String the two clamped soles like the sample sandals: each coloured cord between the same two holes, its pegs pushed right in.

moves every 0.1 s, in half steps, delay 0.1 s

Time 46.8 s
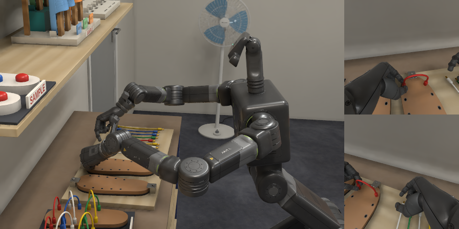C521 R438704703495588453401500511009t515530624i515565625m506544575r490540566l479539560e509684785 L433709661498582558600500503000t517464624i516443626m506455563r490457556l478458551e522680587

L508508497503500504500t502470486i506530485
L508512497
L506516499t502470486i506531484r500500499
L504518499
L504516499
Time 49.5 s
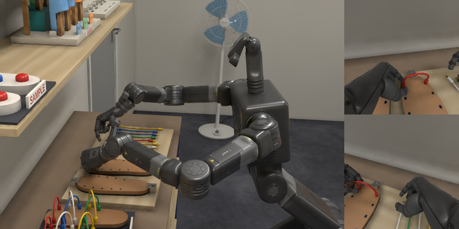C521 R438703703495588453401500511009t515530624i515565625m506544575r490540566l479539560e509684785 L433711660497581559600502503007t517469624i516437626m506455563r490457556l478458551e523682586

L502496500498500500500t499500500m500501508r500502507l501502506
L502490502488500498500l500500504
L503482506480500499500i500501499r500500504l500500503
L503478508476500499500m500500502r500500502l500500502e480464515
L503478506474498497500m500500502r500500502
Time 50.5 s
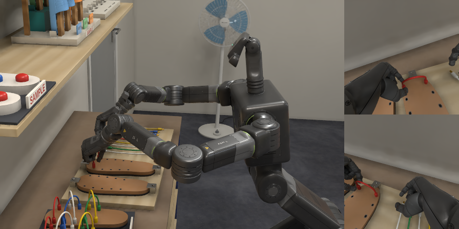C521 R438703703495588453401500511009t515530624i515565625m506544575r490540566l479539560e509684785 L434706662499594534600500504006t516469624i516438625m507457574r490460566l479460559e517672592

L502498500
Lt499497500i500501500
L500500500t499495500i500504500
L500502500t499495500
Lt500495500i500504500
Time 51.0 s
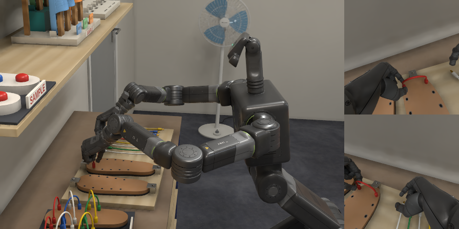C521 R438703703495588453401500511009t515530624i515565625m506544575r490540566l479539560e509684785 L433706661499594534600500504002t515466625i516440625m507457574r490460566l479461560e517672592

Lt500495500i500504500
L502498500t500495500i500504500
Lt500495500i500504500
Lt500494500i501505500
L502500500t500493499i501506499
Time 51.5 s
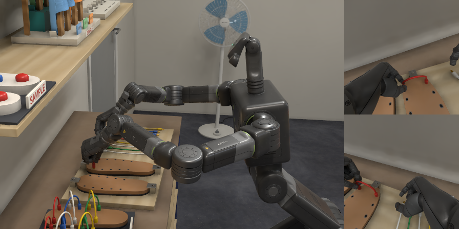C521 R438703703495588453401500511009t515530624i515565625m506544575r490540566l479539560e509684785 L433706661499594535600500503000t515461625i516444626m507457574r490460566l479461560e517672592

L502508498t500493499i501505499
L504516497t501487495i502513496m500500499l500500499
L504522497t501483494i502516495m500500497r500500497l501500497
L504528497t500488496i501511497
L502532498m500500497
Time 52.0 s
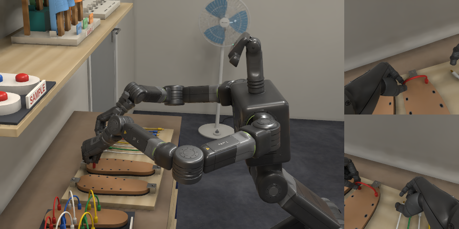C521 R438703703495588453401500511009t515530624i515565625m506544575r490540566l479539560e509684785 L434707661498594535600501503000t515462626i516447626m507457572r490460564l479461558e517673591

L500534498r500499499l500499499
L501534494
L503532492
L507524495
L509526495
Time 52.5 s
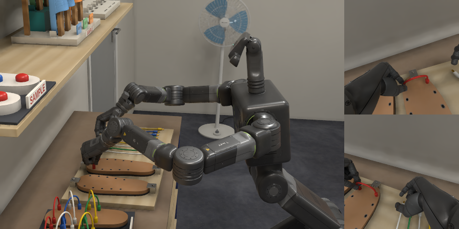C521 R438704703495588453401500511009t515530624i515565625m506544575r490540566l479539560e509685785 L433708661498593536600501503000t515462626i516447626m507457570r490459563l479460556e517674591

L510526497
L510526499
L508526501
L506526503
L504526501
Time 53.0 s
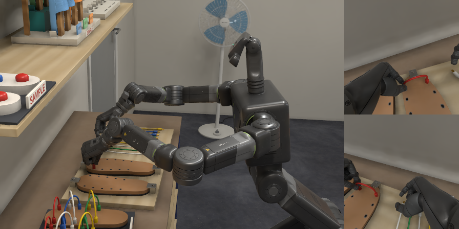C521 R438704703495588453401500511009t515530624i515565625m506544575r490540566l479539560e509684785 L433708661497593535600502504000t515462626i516447626m507457570r490459563l479460556e517674591

L502524500
L504514501
L506504501
L506504501
L506504501
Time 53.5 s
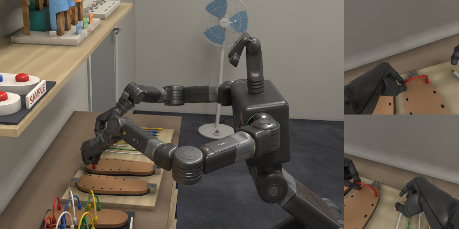C521 R438704703495588453401500511009t515530624i515565625m506544575r490540566l479539560e509685785 L433707661498594535600500504000t515462626i516447626m507457570r490459563l479460556e517673592

hold
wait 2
Lt500492497i501504498m500500501
Lt500501498i500495499m500500503r500500502l500500502
Lt500508499i499489500m500500504
Lt500508499i499489499
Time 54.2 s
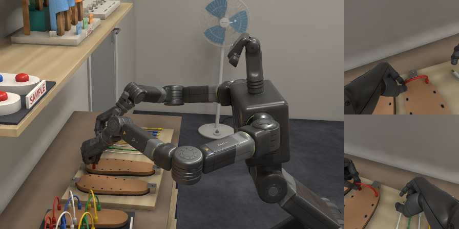C521 R438703703495588453401500511009t515530624i515565625m506544575r490540566l479539560e509684785 L433707661498594535600500504000t515463626i516446626m507457571r490459563l479460557e517673592

Lt500508499i499490499r500500502l500500501
Lt500503500i499496500
Lt500501500i500499500
Li500501500l500501501
Li500501500
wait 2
R505496509505492505500 L503476496
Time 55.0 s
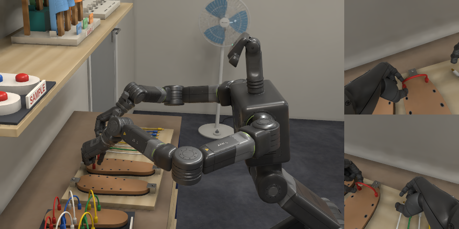C521 R438703703495588453401500511009t515530624i515565625m506544575r490540566l479539560e509684785 L434708661499594534600500503010t515471625i515435625m507457574r490459566l478461560e517673592

R506494519511484510500 L507456491500502500500
R506490527516476514500 L525450481502502500500
R508488531520474515500 L546462470504504501500e532484458
R508488531520472517500 L570482459506506501500e553494437
R508488531520472517500 L590498450508508499500
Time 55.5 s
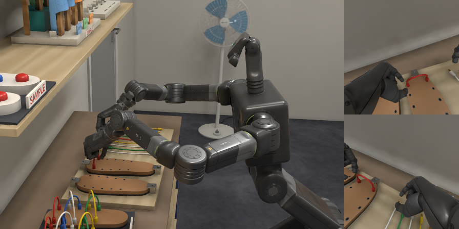C521 R439702708493592462400491496009t515530624i515565625m506544575r490540566l479539560e511682790 L438700657499593536600500502009t515471625i515435625m507457574r490459566l478461560e520670587

R508490531520472517500 L600510447508510499500
R508488529520472517500 L602510447510510499500
R510490532520472517500 L602510449510510499500
R510490532520472515500 L599510451510510499500
R510490534520472515500 L589508455508510499500
